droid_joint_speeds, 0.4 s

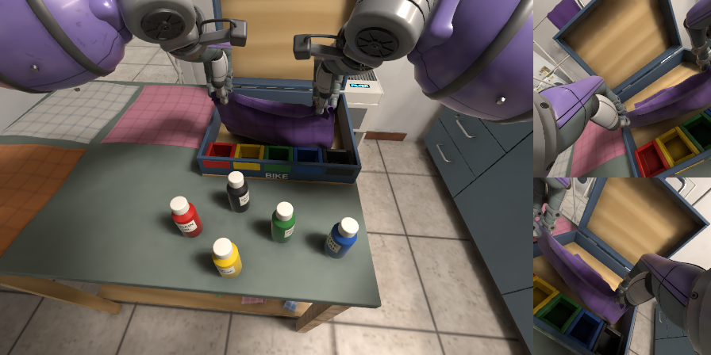R joints 118 36 -76 110 51 -84 65, 577 -61 136, 8 1 -100, 99 11 8, 0, tips 15 37 126, 20 52 126, 4 51 126, -13 47 122. L joints 123 45 -81 113 55 -81 67, 578 122 147, 9 -1 -100, -100 3 -9, 0, tips 15 -36 125, 21 -51 126, 5 -50 125, -12 -47 121. Torso joints 320. Base. Head 5 52. Camera 190 7 393, 61 5 -79, 9 -100 0

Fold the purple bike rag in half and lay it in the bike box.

[-0.05, 0.05, -0.01, 0.09, -0.05, 0.01, 0.04, 1.00, 0.000, 0.000, 0.000, 0.000, 0.000, 0.000, 0.000, 0.000, 0.000, 0.000, 0.000, 0.000, -0.05, 0.02, -0.01, 0.13, -0.06, -0.03, 0.10, 1.00, 0.000, 0.000, 0.000, 0.000, 0.000, 0.000, 0.000, 0.000, 0.000, 0.000, 0.000, 0.000, 0.000, 0.000, 0.000, 0.000, 0.00, 0.00]
